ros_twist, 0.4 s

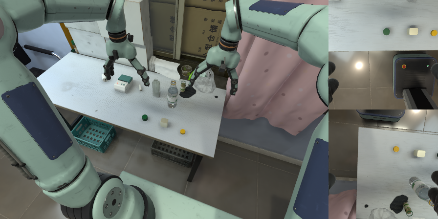R 587 16 373, -2 5 -100, -3 100 5, 151, tips 0 -88 177, 15 86 179, -15 86 179. L 498 367 381, 0 0 -100, 5 -100 0, 151, tips 0 88 177, 15 -86 178, -15 -86 178. Camera 39 27 852, 58 22 -78, 35 -94 0

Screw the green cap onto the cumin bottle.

right_twist: {linear: {x: 0.113, y: 0.058, z: -0.133}, angular: {x: 0.80, y: 0.42, z: 0.15}}
right_gripper: {position: 0.122}
right_thumb: {thumb_x: 0.000, thumb_y: 0.026, thumb_z: -0.002}
right_index: {index_x: 0.000, index_y: -0.035, index_z: -0.002}
right_middle: {middle_x: 0.000, middle_y: -0.035, middle_z: -0.002}
left_twist: {linear: {x: 0.054, y: -0.014, z: -0.250}, angular: {x: 0.01, y: -0.01, z: 0.68}}
left_gripper: {position: 0.122}
left_thumb: {thumb_x: 0.000, thumb_y: -0.028, thumb_z: 0.001}
left_index: {index_x: 0.000, index_y: 0.034, index_z: 0.001}
left_middle: {middle_x: 0.000, middle_y: 0.034, middle_z: 0.001}
